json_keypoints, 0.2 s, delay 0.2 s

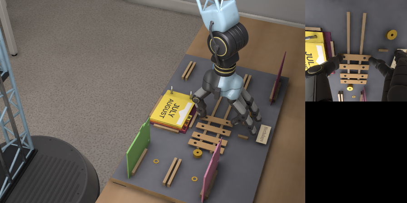R 778 17 53, 1 0 -100, 99 -11 1, 76, tips 0 -52 176, 30 112 167, 0 47 175, -30 112 167. Camera 867 -978 1002, -21 71 -67, 96 28 -1
{"arm": {"points": [776.9, 17.0, 172.7, 730.3, 21.9, 52.4, 825.4, 11.6, 53.1], "thumb": [0.0, -51.9, 175.7], "index": [30.3, 111.8, 166.7], "middle": [0.0, 47.1, 175.4], "ring": [-30.3, 111.7, 166.8]}}

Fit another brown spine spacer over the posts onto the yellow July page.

{"arm": {"points": [748.9, 33.0, 205.8, 710.0, 37.4, 85.4, 789.9, 28.1, 86.2], "thumb": [0.0, -45.9, 175.6], "index": [30.3, 111.2, 167.2], "middle": [0.0, 38.9, 173.9], "ring": [-30.3, 110.9, 167.4]}}
